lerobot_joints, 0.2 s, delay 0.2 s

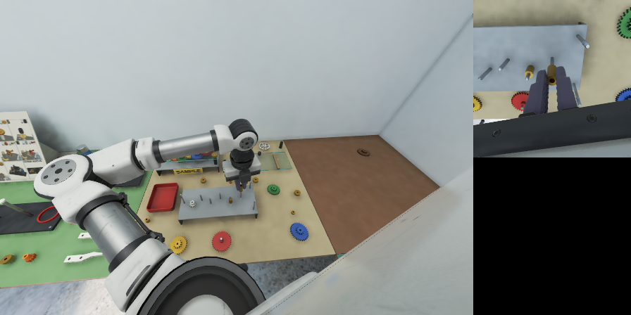R joints -34 98 81 133 78 91 90, 530 -191 120, 0 0 -100, -16 -99 0, 12. Torso joints 554. Base. Camera 243 -35 588, 64 -31 -71, -43 -90 0
{"j1.pos": -33.9, "j2.pos": 97.6, "j3.pos": 81.1, "j4.pos": 132.5, "j5.pos": 78.3, "j6.pos": 91.3, "j7.pos": 89.7, "grip.pos": 11, "t1.pos": 554.0, "forward.pos": 0.0, "left.pos": 0.0, "turn_left.pos": 0.0}

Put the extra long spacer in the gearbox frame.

{"j1.pos": -34.0, "j2.pos": 97.1, "j3.pos": 82.0, "j4.pos": 132.9, "j5.pos": 79.2, "j6.pos": 90.8, "j7.pos": 89.5, "grip.pos": 0, "t1.pos": 554.0, "forward.pos": 0.0, "left.pos": -0.1, "turn_left.pos": 0.0}
